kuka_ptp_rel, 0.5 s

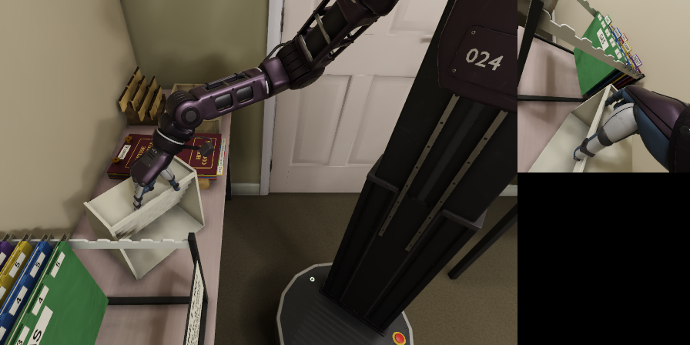R joints -22 32 27 92 48 -45 -22, 341 -461 962, 7 -9 -99, 99 -9 7, 58, tips 22 -11 103, 14 83 106, 5 37 62, -8 34 55, -18 32 50. Torso joints 912. Base. Camera 551 -32 1466, -57 -42 -70, -61 79 3

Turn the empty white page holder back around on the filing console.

PTP_REL {A1 -5.17, A2 7.58, A3 0.43, A4 -9.00, A5 28.66, A6 0.63, A7 -35.07}
GRIP(42.6)
SET_thumb({thumb_x 2.6, thumb_y 1.1, thumb_z 0.2})
SET_index({index_x -1.9, index_y -1.1, index_z -0.4})
